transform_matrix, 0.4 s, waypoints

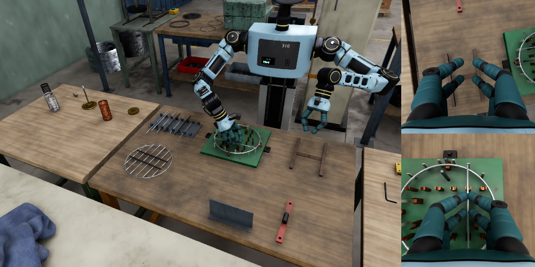R 526 -86 55, 2 54 -84, 100 -4 0, 0, tips 19 -7 130, 19 6 130, -19 8 131, -19 -9 131. L 491 214 165, 51 -12 -85, -22 -98 0, 14, tips 19 15 131, 19 -15 131, -19 -15 131, -19 15 131. Base. Camera 1482 167 871, -72 -32 -61, -37 93 -6
right matrix: 0.038 0.999 0.024 0.526 0.839 -0.044 0.543 -0.086 0.543 -0.001 -0.840 0.055; gripper: 0.000; thumb: 0.019 -0.007 0.130; index: 0.019 0.006 0.130; middle: -0.019 0.008 0.131; ring: -0.019 -0.009 0.131
left matrix: 0.830 -0.220 0.513 0.491 -0.186 -0.976 -0.117 0.214 0.526 0.002 -0.851 0.165; gripper: 0.014; thumb: 0.019 0.015 0.131; index: 0.019 -0.015 0.131; middle: -0.019 -0.015 0.131; ring: -0.019 0.015 0.131
base: 0.000 0.000 0.000

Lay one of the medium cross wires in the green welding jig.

right matrix: 0.037 0.999 0.026 0.526 0.839 -0.045 0.542 -0.085 0.542 0.001 -0.840 0.050; thumb: 0.019 -0.008 0.129; index: 0.019 0.006 0.129; middle: -0.019 0.005 0.129; ring: -0.019 -0.006 0.129
left matrix: 0.830 -0.220 0.513 0.491 -0.186 -0.976 -0.117 0.214 0.526 0.002 -0.850 0.165; gripper: 0.015; thumb: 0.019 0.016 0.131; middle: -0.019 -0.016 0.132
base: 0.000 0.001 0.001
